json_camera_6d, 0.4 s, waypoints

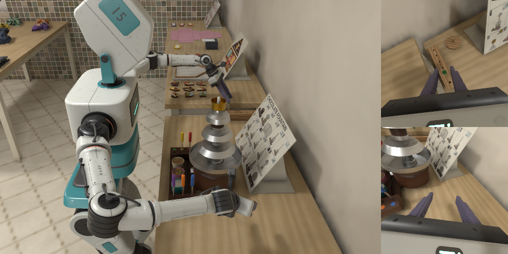R 179 257 1079, 37 21 90, 87 25 -42, 74. L 220 -163 1780, 54 78 32, -31 54 -78, 37. Base. Camera 910, 0 -86 -51
{"right": {"position": [0.179, 0.257, 1.079], "rotation": [0.314, -0.945, 0.089, 0.873, 0.251, -0.418], "gripper": 0.074}, "left": {"position": [0.220, -0.163, 1.780], "rotation": [0.781, -0.325, -0.534, -0.313, 0.536, -0.784], "gripper": 0.037}, "base": [0.000, 0.000, 0.000]}

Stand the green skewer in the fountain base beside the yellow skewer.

{"right": {"position": [0.179, 0.257, 1.079], "rotation": [0.313, -0.945, 0.090, 0.874, 0.250, -0.416], "gripper": 0.074}, "left": {"position": [0.219, -0.162, 1.781], "rotation": [0.784, -0.328, -0.528, -0.305, 0.537, -0.787], "gripper": 0.000}, "base": [0.000, 0.000, 0.000]}
